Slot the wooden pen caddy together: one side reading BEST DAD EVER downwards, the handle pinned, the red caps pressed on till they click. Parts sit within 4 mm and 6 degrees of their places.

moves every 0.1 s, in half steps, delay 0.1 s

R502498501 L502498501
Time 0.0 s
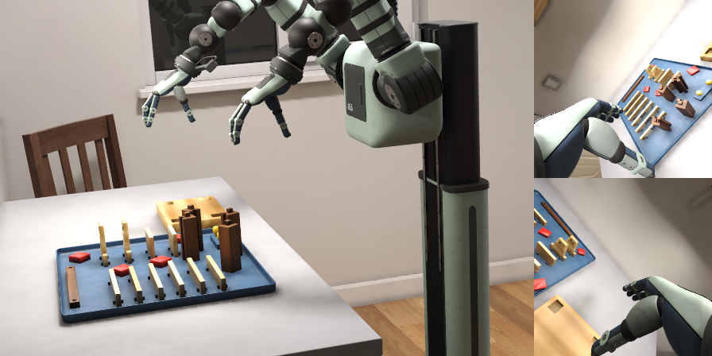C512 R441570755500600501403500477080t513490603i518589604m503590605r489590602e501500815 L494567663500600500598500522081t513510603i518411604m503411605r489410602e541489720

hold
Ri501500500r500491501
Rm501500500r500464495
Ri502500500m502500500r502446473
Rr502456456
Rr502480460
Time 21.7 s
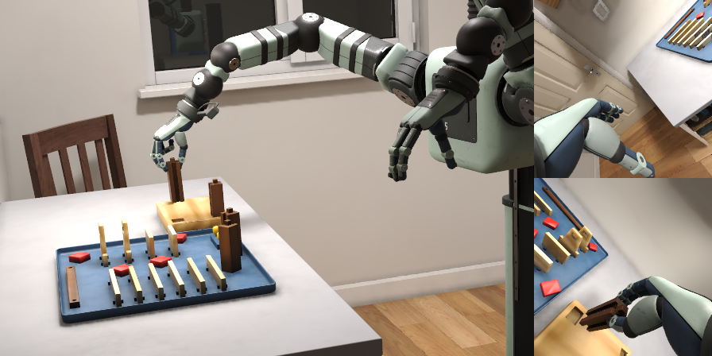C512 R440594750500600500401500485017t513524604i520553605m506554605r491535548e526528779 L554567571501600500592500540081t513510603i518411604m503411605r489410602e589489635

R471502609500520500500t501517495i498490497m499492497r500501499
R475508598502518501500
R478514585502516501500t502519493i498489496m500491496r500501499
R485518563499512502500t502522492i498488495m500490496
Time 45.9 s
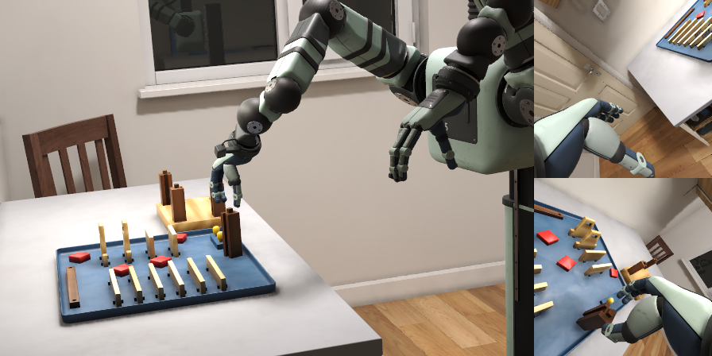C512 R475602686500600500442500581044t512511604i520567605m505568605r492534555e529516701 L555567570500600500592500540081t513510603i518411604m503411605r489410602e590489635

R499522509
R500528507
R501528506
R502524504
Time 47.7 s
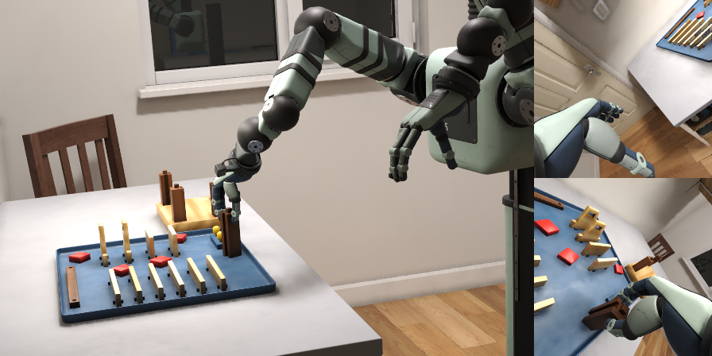C512 R475610687500600501443499582026t513518605i520556606m505556606r492534555e526521700 L554567570500600500592500540081t513510603i518411604m503411605r489410602e590489635

R502488504t501511498i499495498m500496498r500500499
R500474504t502521494i499491497m500492496r500500497
R495456516500496500500t503527491i498488496m499489495
R488442530500490500500
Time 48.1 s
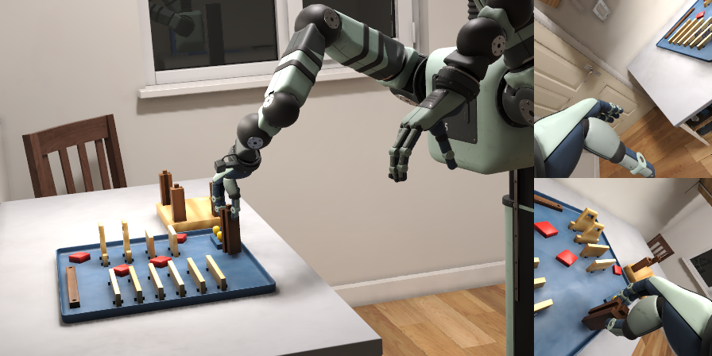C512 R475606687500600501442499582023t513519604i520555605m506555605r492534553e527517702 L554567570501600500592500540081t513510603i518411604m503411605r489410602e590489635

R479436553500480500500t502526491i498486495m499487495r500500498
R469434573500472500500r500500498
R466440587499470502500r500500498
R465448596499468502500
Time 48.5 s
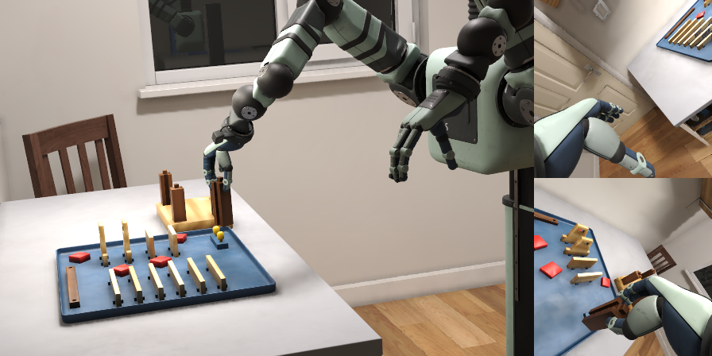C512 R469593700500600501429499571022t513520604i520555605m505555605r492534551e529505718 L555567570500600500592500540081t513510603i518411604m503411605r489410602e590489635

R467454600500466500500r500500498
R471460602500466500500
R471464604500464500500
R475468606500464500500r500501498
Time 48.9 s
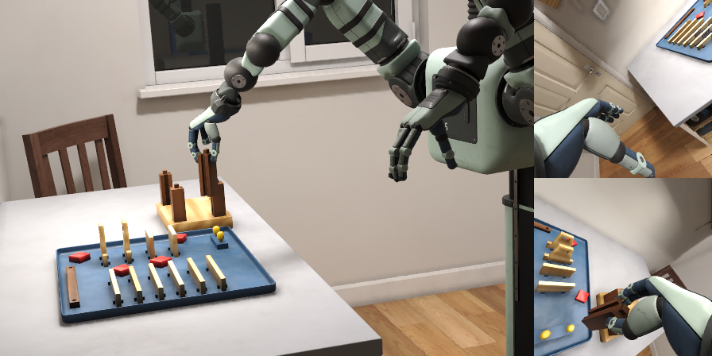C512 R462583722500600500413499550022t513520604i520555605m505555605r492534549e533498743 L554567570501600500592500540081t513510603i518411604m503411605r489410602e590489635

R478474609502464501500
R480480610502462501500e527516613
R484486610500462500500
R486492611500462500500r500501500
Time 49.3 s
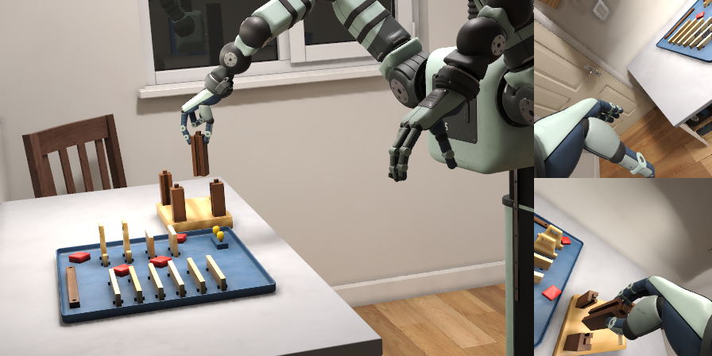C512 R457579746500600500403500524022t513520604i520555605m505555605r492535547e540501768 L554567570500600500592500540081t513510603i518411604m503411605r489410602e590489635

R489500613502462501500
R494512609502462501500e519520545
R497530601502462501500e506518525
R498544591502464501500e492530525
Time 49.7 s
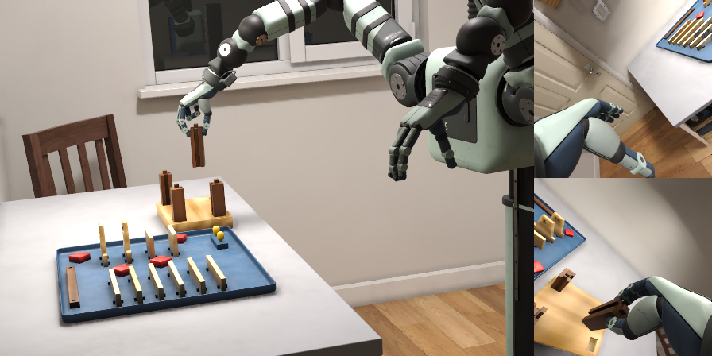C512 R455581770500600499400500495022t513520604i520555605m505555605r492536547e545506780 L554567571501600500592500540081t513510603i518411604m503411605r489410602e590489635

R502558569503472499500e480534518
R504566547503482499500e471532506
R504562524500490500500e469528500
R502550508e473522498
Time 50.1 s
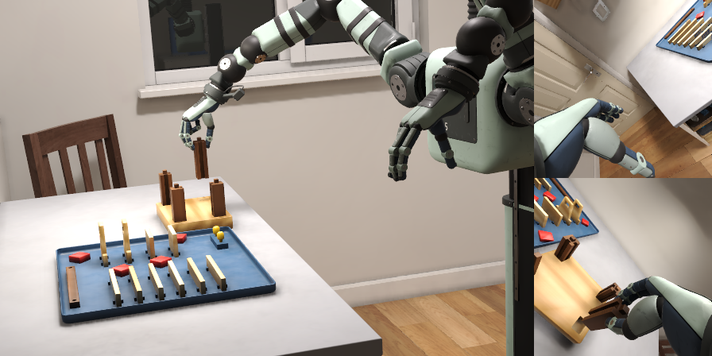C512 R455595784500600500403500476022t513520604i520555605m505555605r492536547e540513782 L554567571501600500592500540081t513510603i518411604m503411605r489410602e590489635

R503536502e480518497
R503522499
R503508499
hold
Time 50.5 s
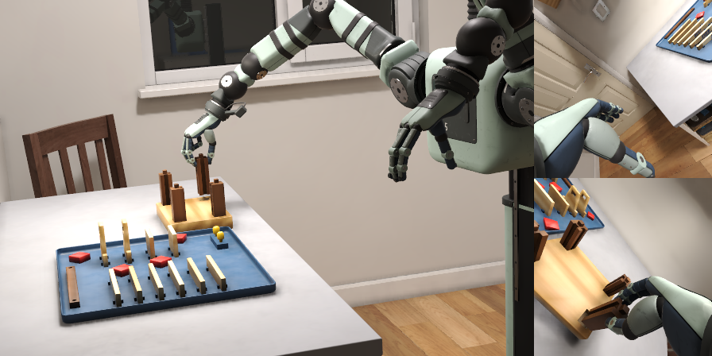C512 R455603785500600500403500475022t513520604i520555605m505555605r492536547e538516782 L554567571501600500592500540081t513510603i518411604m503411605r489410602e590489635

R503498499500498500500
hold
hold
hold
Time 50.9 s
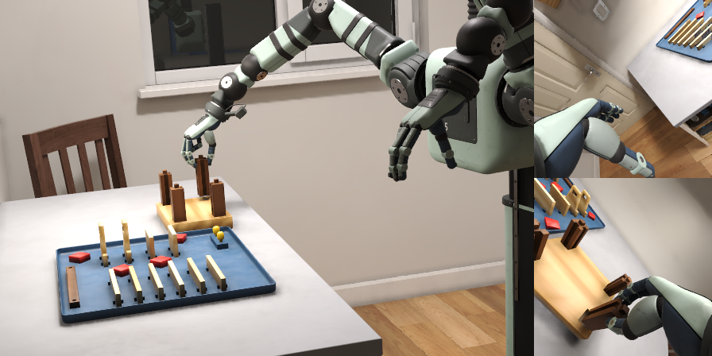C512 R455603785500600500403500475022t513520604i520555605m505555605r492536547e538516782 L554567571501600500592500540081t513510603i518411604m503411605r489410602e590489635

hold
R505496496
hold
R504496498
hold
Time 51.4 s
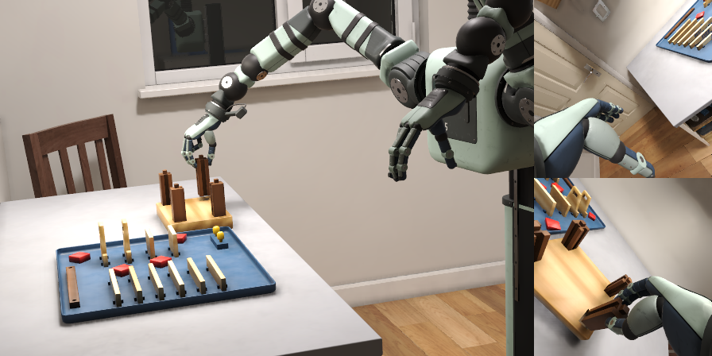C512 R455602784500600500403500475022t513520604i520555605m505555605r492536547e538516782 L554567571501600500592500540081t513510603i518411604m503411605r489410602e590489635

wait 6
R502502497
R503506495500498500500
R503508495
R504506498
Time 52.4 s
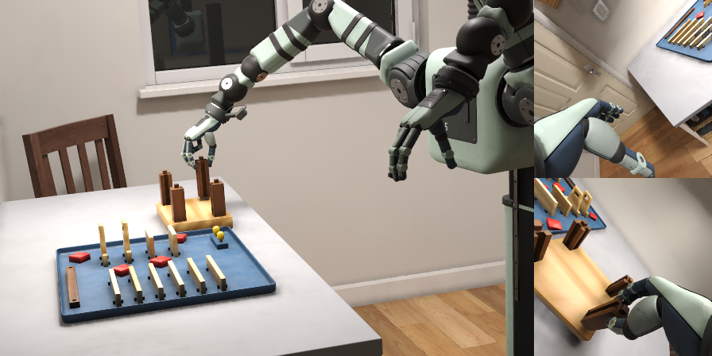C512 R455604784500600500404500474022t513520604i520555605m505555605r492536547e537516782 L554567571501600500592500540081t513510603i518411604m503411605r489410602e590489635

R503504499
R500504500
R500504500
R504504498
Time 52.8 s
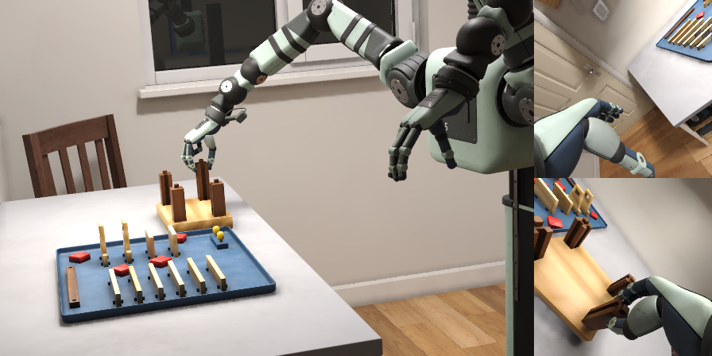C512 R455605784500600500403500474022t513520604i520555605m505555605r492536547e536517783 L554567571501600500592500540081t513510603i518411604m503411605r489410602e590489635

R504502498
R503500499
hold
hold
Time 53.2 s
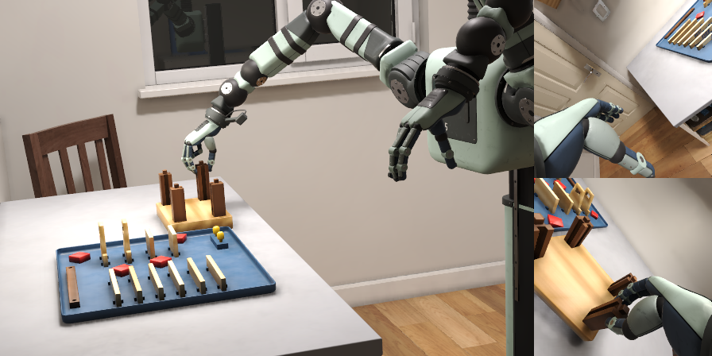C512 R455606784500600500403500474022t513520604i520555605m505555605r492536547e536518783 L554567571501600500592500540081t513510603i518411604m503411605r489410602e590489635

R503506499499498502500
R503514499
R503514499
R503510499
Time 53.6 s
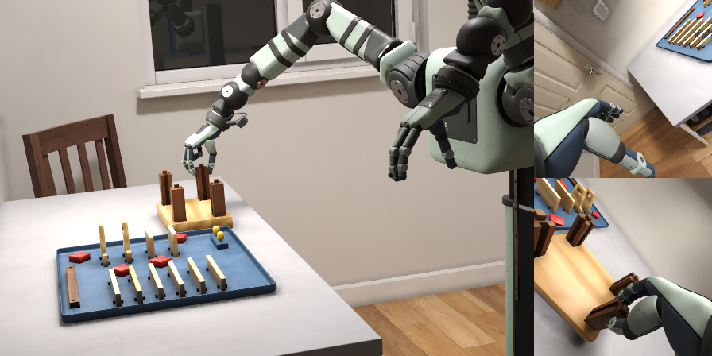C512 R455609784500600499404500473022t513520604i520555605m505555605r492536547e536519783 L554567571501600500592500540081t513510603i518411604m503411605r489410602e590489635

hold
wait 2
Rt501520494i498490497m500491496
Rt500507499i499496499m500497499
Rt500499500i500501500m500501500
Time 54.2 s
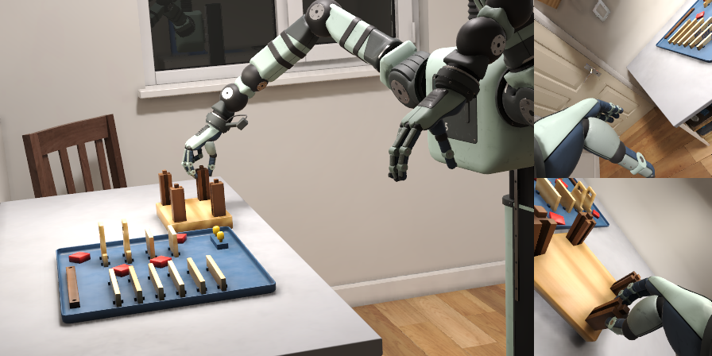C512 R455609784499600499404499473024t512518605i519555605m505556605r492536547e535520783 L554567571501600500592500540081t513510603i518411604m503411605r489410602e589489635

hold
Ri500501500m500501500
Rt500500499i500501500m500501500
Rt500498500i500503500m500503500
Rt500494500i500508500m500508500r500499502
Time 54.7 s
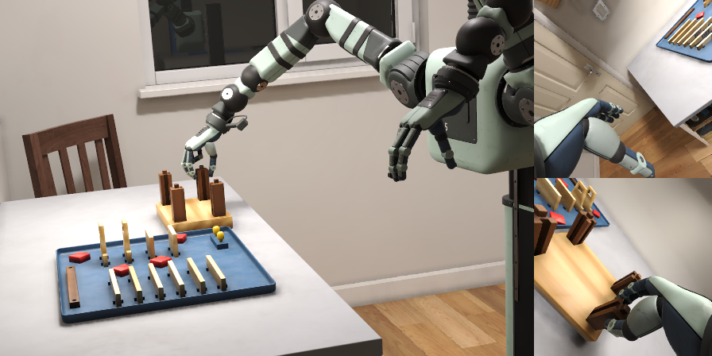C512 R455610784500600499404500473028t512517604i520557606m505558606r492536547e535520783 L554567571501600500592500540081t513510603i518411604m503411605r489410602e590489635

Rt500492500i500510500m500510500r500499504
Rt500494500r500499504
Rt500498500r500499505
Rr500499504
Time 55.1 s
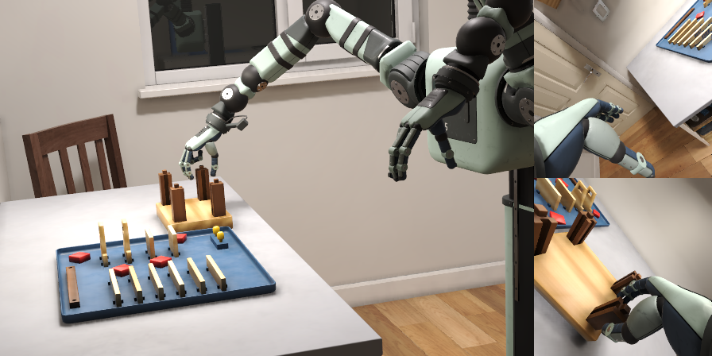C512 R455610784500600499404500473044t512510604i520567606m505567606r492534552e535520784 L554567571501600500592500540081t513510603i518411604m503411605r489410602e590489635

R503496499r500499503
R503486499r500500502
R503474499
R504462498
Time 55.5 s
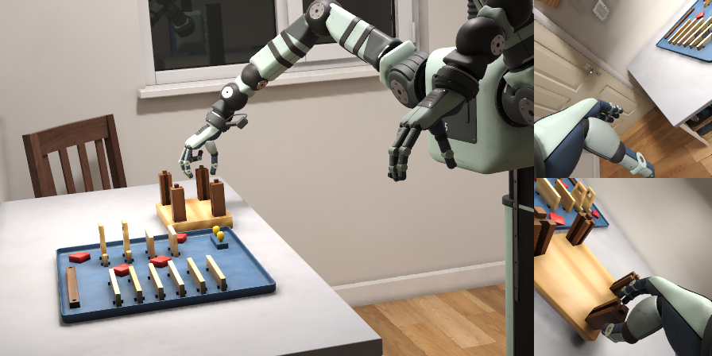C512 R455607784500600499404500473044t512511604i520567606m505568606r492534555e536518783 L554567571501600500592500540081t513510603i518411604m503411605r489410602e590489635

R504458498
R503472499
hold
hold
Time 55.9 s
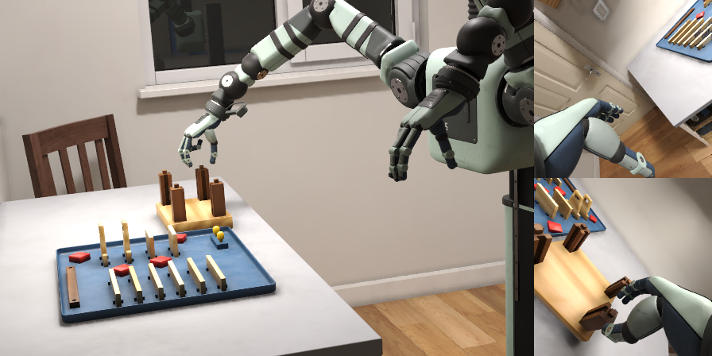C512 R455602784500600499404500473044t512511604i520567606m505568606r492534555e538515782 L554567570501600500592500540081t513510603i518411604m503411605r489410602e590489635

hold
R503490499
R504480498
R504470498
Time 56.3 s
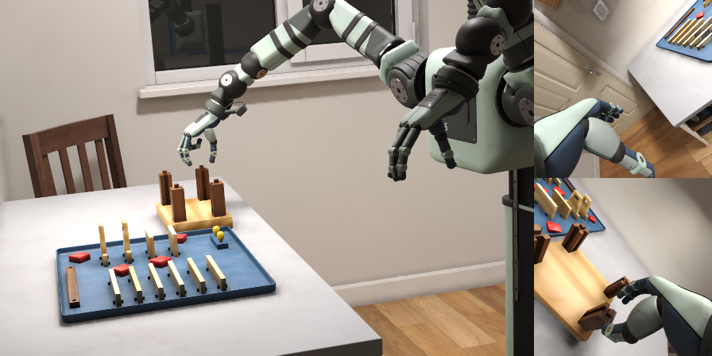C512 R455600784500600499404499473044t512511604i520567606m505568606r492534555e538514782 L554567571501600500592500540081t513510603i518411604m503411605r489410602e590489635

R504466498e500480484
R503474499e496484483
R503488499
R503496499
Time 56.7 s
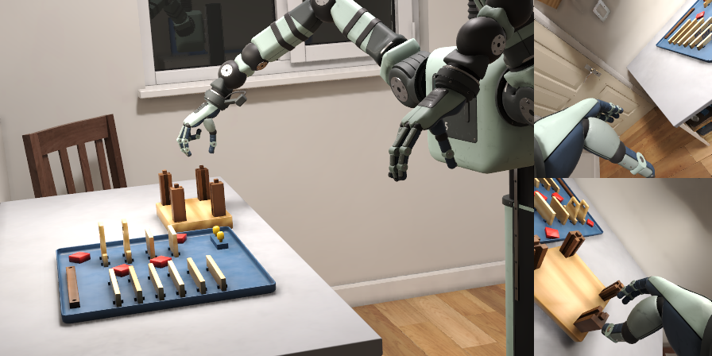C512 R455595784500600499404499473044t512511604i520567606m505568606r492534555e539511780 L554567570501600500592500540081t513510603i518411604m503411605r489410602e589489635

hold
hold
hold
B501500500
B507504503
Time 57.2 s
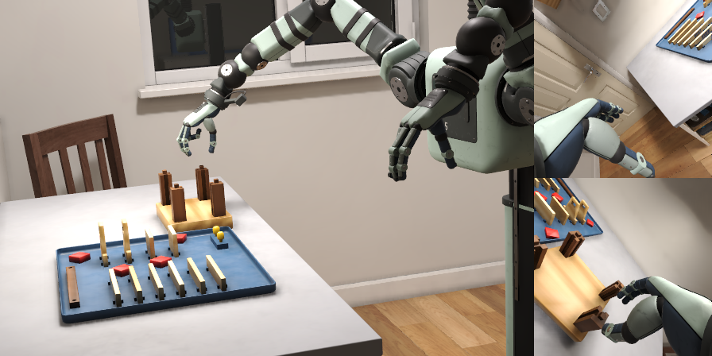C512 R455595784500600499404499473044t512511604i520567606m505568606r492534555e539511779 L554567571501600500592500540081t513510603i518411604m503411605r489410602e589489635

B518512507
B530520512
B539526516
B545530519
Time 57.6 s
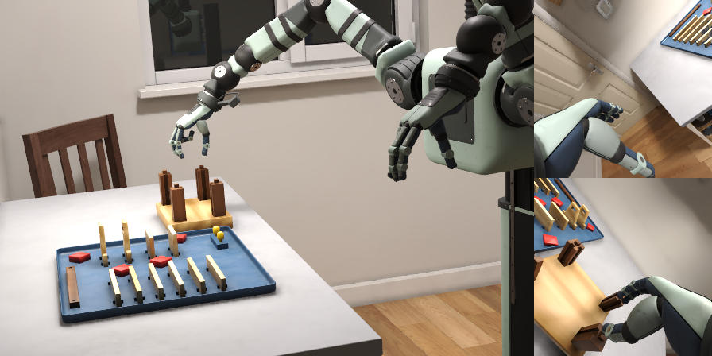C512 R447595771499600499404499470044t512511604i520567606m505568606r492534555e528511764 L552566560500600499591500543081t513510603i518411604m503411605r489410602e584489621

B547532520
B545531519
B540527517
B531520513
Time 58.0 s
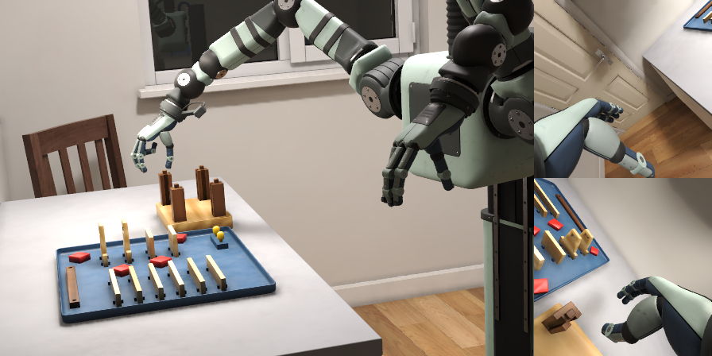C512 R429595738500600500406500465044t512511604i520567606m505568606r492534555e512511739 L546567534501600500588499548081t513510603i518411604m503411605r489410602e576489600

B520513508
hold
hold
hold
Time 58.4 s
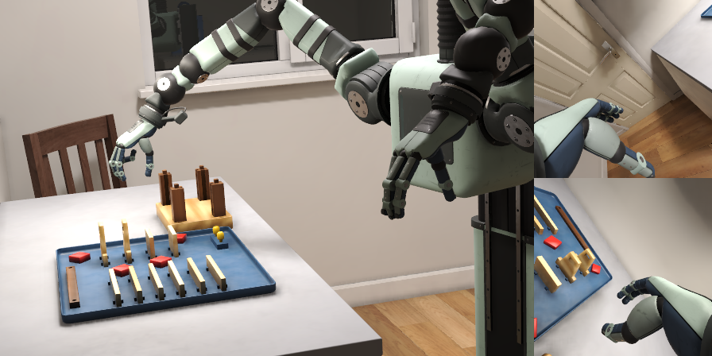C512 R424595726500600500407500463044t512511604i520567606m505568606r492534555e509511732 L546567525501600500587499550081t513510603i518411604m503411605r489410602e574489594

hold
hold
hold
hold
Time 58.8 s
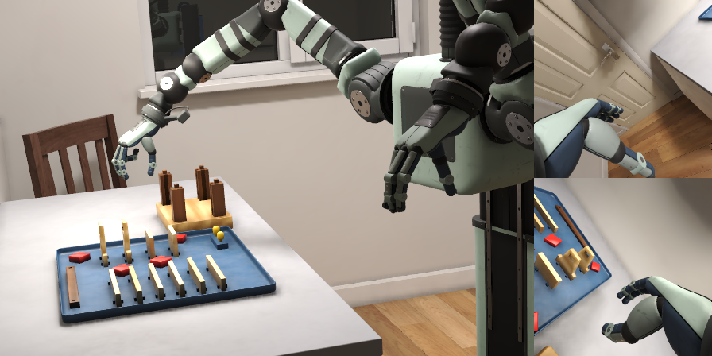C512 R424595728500600499407499463044t512511604i520567606m505568606r492534555e508511732 L546567526501600500587500550081t513510603i518411604m503411605r489410602e574489594

hold
hold
hold
R502498485t500502500i500498500m500498500
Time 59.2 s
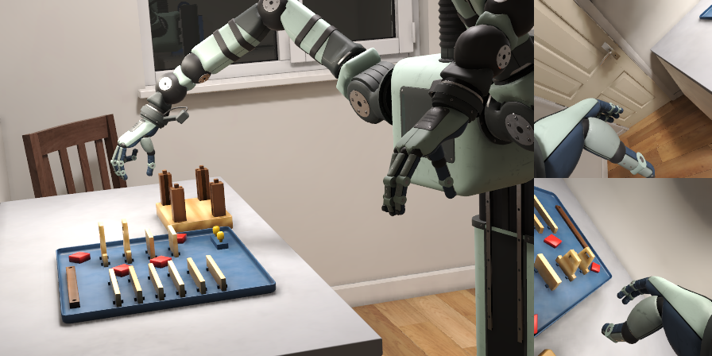C512 R424595728500600499407499463044t512511604i520567606m505568606r492534555e508511732 L546566526501600500587500550081t513510603i518411604m503411605r489410602e574489594

R503498469t500505500i500495500m500494500
R502496447500502500500t500509500i500491500m500491500
R502498428500504500500t500510500i500495500m500494500
R501498407500504500500t500504500i500494500m500494500
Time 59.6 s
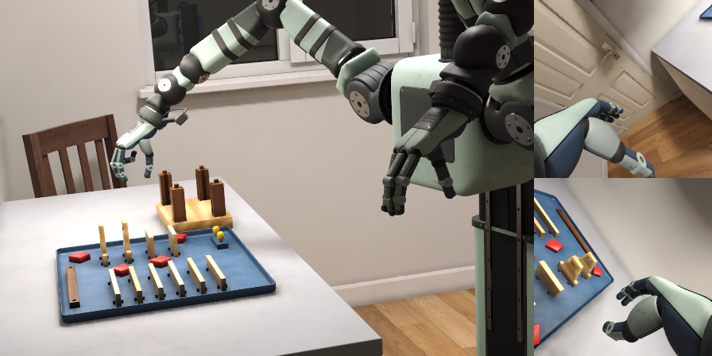C512 R424595719500600499407500464031t512517604i520561606m505561606r492534555e507508727 L546567526501600500587500550081t513510603i518411604m503411605r489410602e574489594

R501502391500506500500t500503500i500495500m500496500
R501504383500506500500t500501500i500498500m500498500
R502506382500504500500t501510498i500495499m500495498r500500499
R503508377500504500500t500502500i500499500m500499500r500500501
